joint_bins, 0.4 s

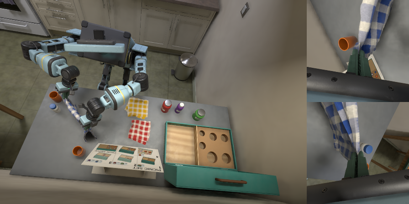R joints 158 22 -95 97 -90 105 19, 558 -124 192, 39 -31 -87, 68 -54 50, 3. L joints 154 18 -104 62 -68 67 -86, 717 84 190, 40 -30 -87, -68 53 -50, 3. Torso joints 227. Base. Camera 899 404 1111, -44 3 -90, -20 97 13

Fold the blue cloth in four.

121 123 126 148 127 124 154 0 131 152 116 173 121 109 146 12 127 128 128 128
